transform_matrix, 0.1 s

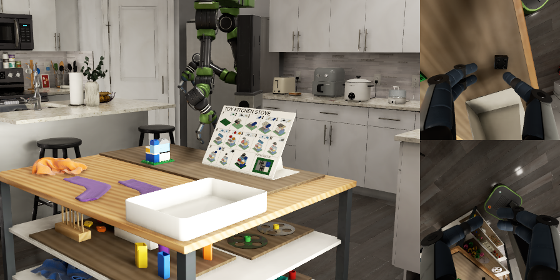R 345 -175 1121, 0 0 -100, -79 -62 0, 21, tips 0 -19 129, 12 18 131, -12 18 131. L -65 631 962, 0 2 -100, -83 -56 -2, 45, tips 0 32 145, 12 -30 146, -12 -31 146. Base. Camera -858 3006 1410, 31 -94 -18, -95 -31 0
right matrix: 0.617 -0.787 -0.002 0.345 -0.787 -0.617 -0.001 -0.175 -0.001 0.002 -1.000 1.121; gripper: 0.021; thumb: 0.000 -0.019 0.129; index: 0.012 0.018 0.131; middle: -0.012 0.018 0.131
left matrix: 0.564 -0.826 0.003 -0.065 -0.825 -0.564 0.023 0.631 -0.017 -0.015 -1.000 0.962; gripper: 0.045; thumb: 0.000 0.032 0.145; index: 0.012 -0.030 0.146; middle: -0.012 -0.031 0.146
base: 0.000 0.000 0.000

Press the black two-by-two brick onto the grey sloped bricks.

right matrix: 0.616 -0.787 -0.002 0.345 -0.787 -0.616 -0.001 -0.175 0.000 0.002 -1.000 1.121; index: 0.012 0.018 0.130
left matrix: 0.630 -0.776 0.014 -0.082 -0.777 -0.630 0.013 0.613 -0.002 -0.019 -1.000 0.951; thumb: 0.000 0.031 0.145; middle: -0.012 -0.030 0.146
